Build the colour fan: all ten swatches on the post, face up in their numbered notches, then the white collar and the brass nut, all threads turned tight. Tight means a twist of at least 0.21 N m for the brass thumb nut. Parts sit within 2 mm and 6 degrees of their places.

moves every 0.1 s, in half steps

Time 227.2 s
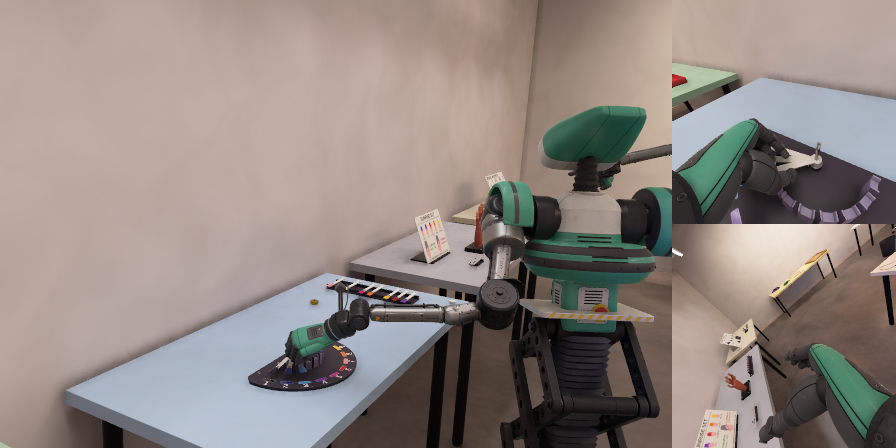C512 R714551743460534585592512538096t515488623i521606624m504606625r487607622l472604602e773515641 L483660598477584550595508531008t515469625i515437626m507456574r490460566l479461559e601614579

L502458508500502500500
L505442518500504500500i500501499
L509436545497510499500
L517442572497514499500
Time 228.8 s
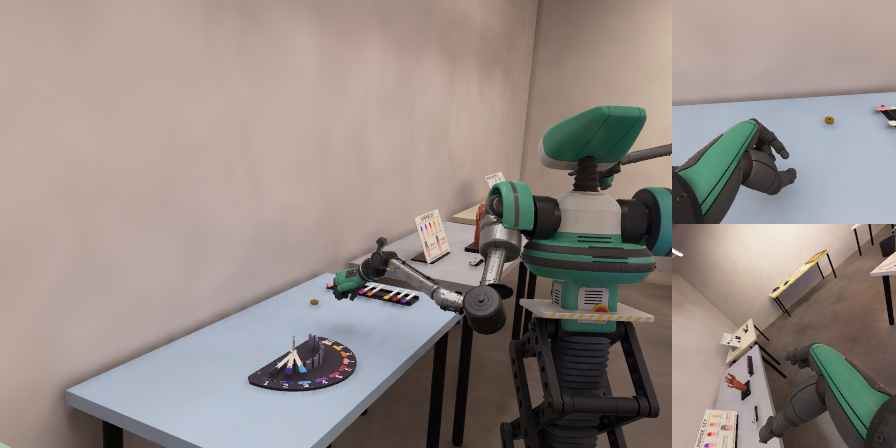C512 R714551743460534585592512538096t515488623i521606624m504606625r487607622l472604602e773515641 L517645678502587549598507484007t515469625i515438625m507456574r490460566l479461559e596620586

L577500616499518498500e471522535
L581500614499518498500
L584502612497518499500
L589500612497518499500
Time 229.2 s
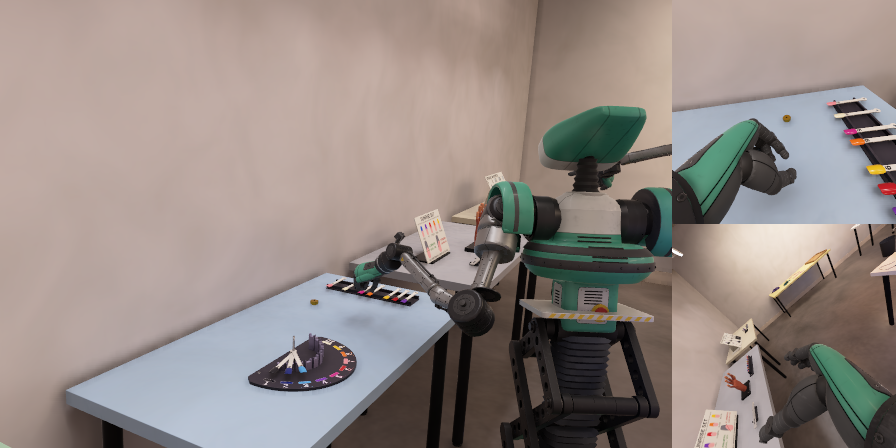C512 R714551743460534585592512538096t515488623i521606624m504606625r487607622l472604602e773515641 L534645701508588547596506472007t515469625i515438625m507456574r490460566l479461559e590625595

L592502610497518499500
L596506608497516499500
L599516606497516499500e476524571
L602526603498514501500e484524574
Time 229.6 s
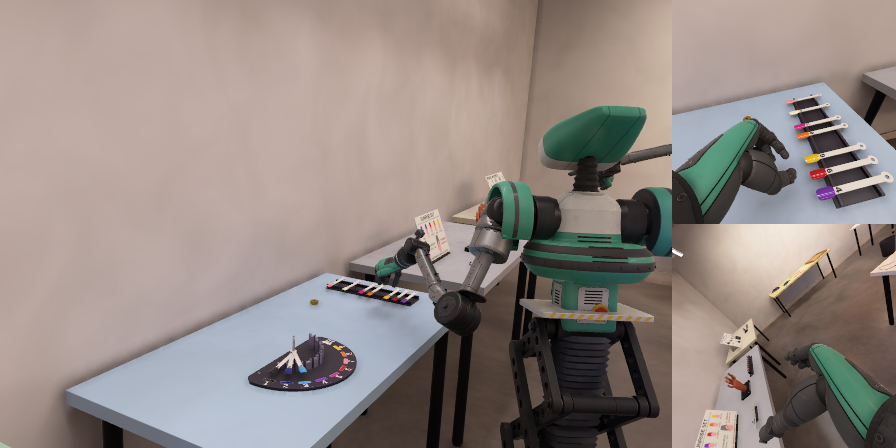C512 R714551743460534585592512538096t515488623i521606624m504606625r487607622l472604602e773515641 L554647723514589544592505461007t515469625i515438625m507456574r490460566l479461559e585631609

L598536596498514501500
L593542585499512498500
L576540569499510498500
L556536548500508500500
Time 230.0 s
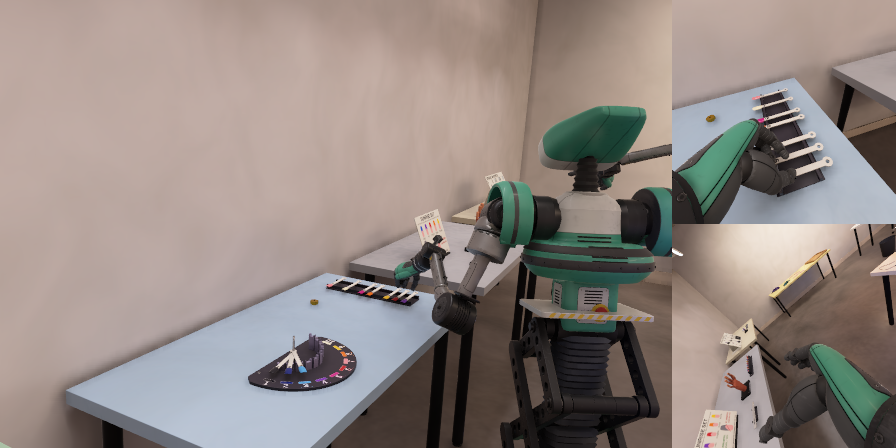C512 R714551743460534585592512538096t515488623i521606624m504606625r487607622l472604602e773515641 L572655739517589542589505454007t515469625i515438625m507456574r490460566l479461559e586636623

L531526525
L511516508
L501506502
hold
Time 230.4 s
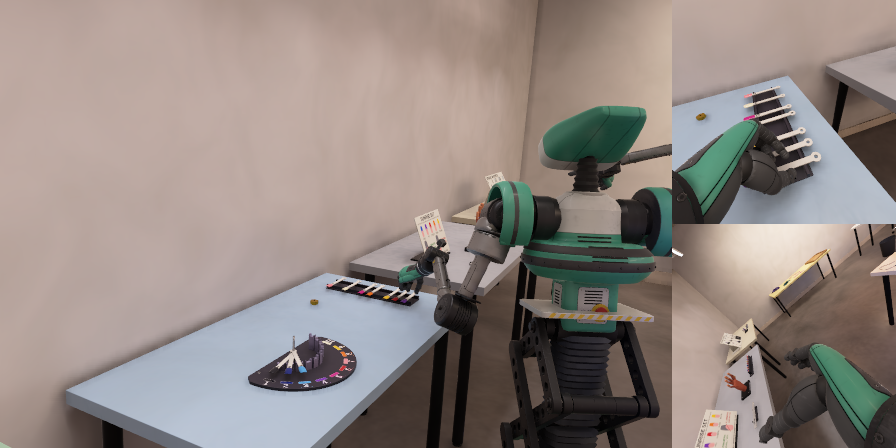C512 R714551743460534585592512538096t515488623i521606624m504606625r487607622l472604602e773515641 L574658741517589542588505453007t515469625i515438625m507456574r490460566l479461559e588638625

L500500500
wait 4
L498508501500498500500
L497516504500496500500
L497522504
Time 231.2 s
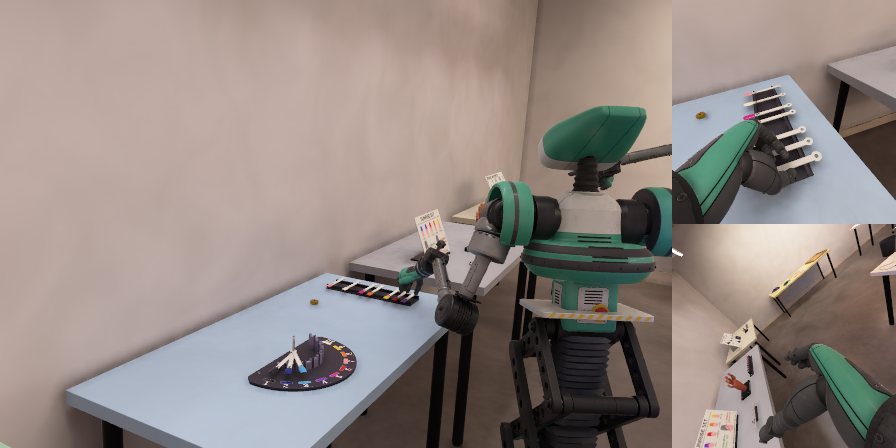C512 R714551743460534585592512538096t515488623i521606624m504606625r487607622l472604602e773515641 L574660741517589542589505454007t515469625i515438625m507456574r490460566l479461559e589638625

L498520501
L497516499
L500510500
hold
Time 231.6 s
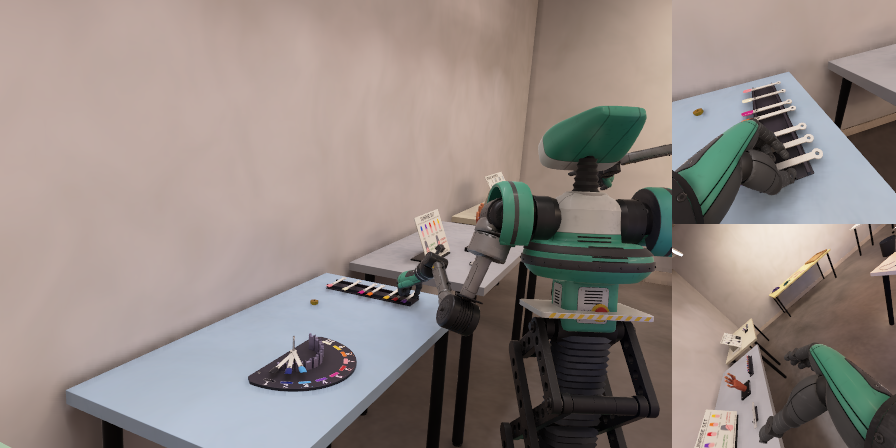C512 R714551743460534585592512538096t515488623i521606624m504606625r487607622l472604602e773515641 L574663742517589543589505454007t515469625i515438625m507456574r490460566l479461559e589638625

L500502500
hold
Lt499493499i500503500
hold
Lt500494500i500504501
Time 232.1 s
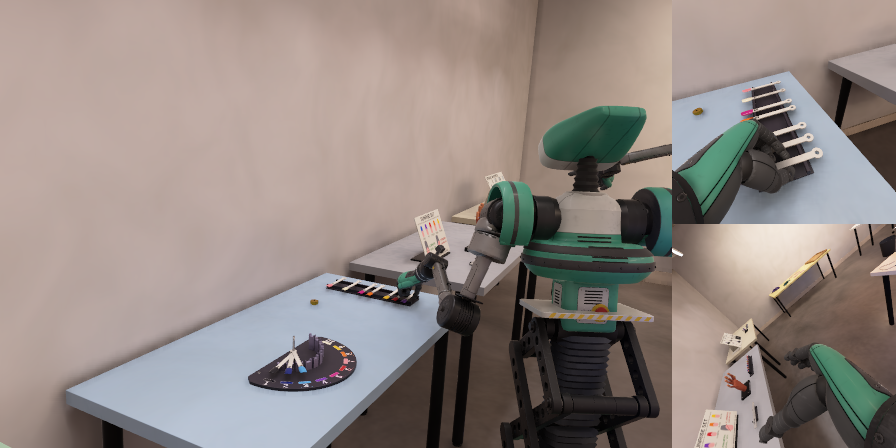C512 R714551743460534585592512538096t515488623i521606624m504606625r487607622l472604602e773515641 L574663742517589543589505454002t515465624i516440625m507456574r490460566l479461559e589638625

Lt501500500i500501500
Lt501498499i501503499m500500499r500500499l500500499
Lm500500497r500500498l500500498
Lt500494499i501504499r500500497
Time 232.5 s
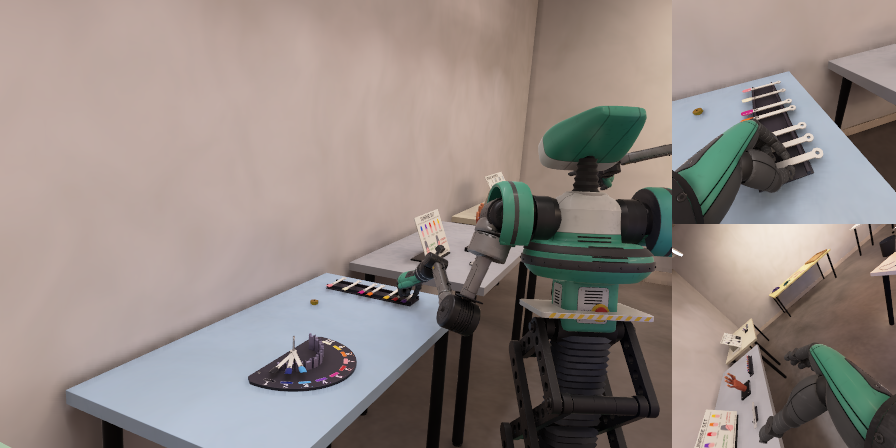C512 R714551743460534585592512538096t515488623i521606624m504606625r487607622l472604602e773515641 L574663742517589542589505454001t515464624i516441625m507456573r490460565l478461558e589638625

Li500504499m500500497l501500498
Lt500495499r500499498
hold
hold
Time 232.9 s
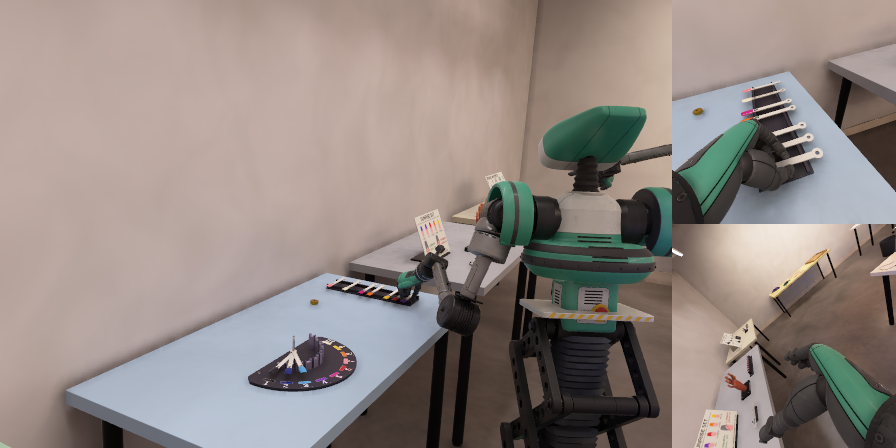C512 R714551743460534585592512538096t515488623i521606624m504606625r487607622l472604602e773515641 L574663742517589543589505454000t515463625i516441626m507456570r490459562l479461556e589638625

L493488490
L482476478e484490481
L461454455500498500500e474480462
L443438433500496500500
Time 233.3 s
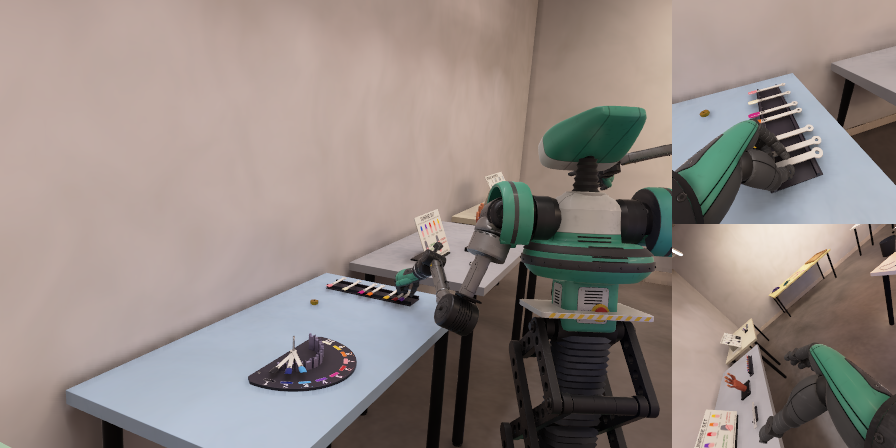C512 R714551743460534585592512538096t515488623i521606624m504606625r487607622l472604602e773515641 L570659737516589543589505455000t515463625i516441626m507456570r490459562l479461556e587636621

L427428409500494500500
L416434393500492500500
L412450385500490500500
L412470381500488500500
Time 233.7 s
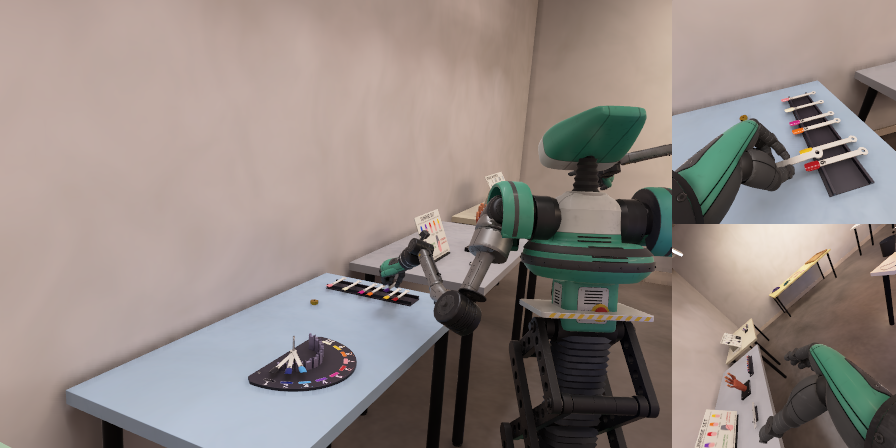C512 R714551743460534585592512538096t515488623i521606624m504606625r487607622l472604602e773515641 L553646717514589544592505460000t515463625i516441626m507456570r490459562l479461556e585629605

L414486380498486501500e532460414
L415494377498484501500e539458422
L417498378500480500500e542462433
L418500376500478500500e546466445
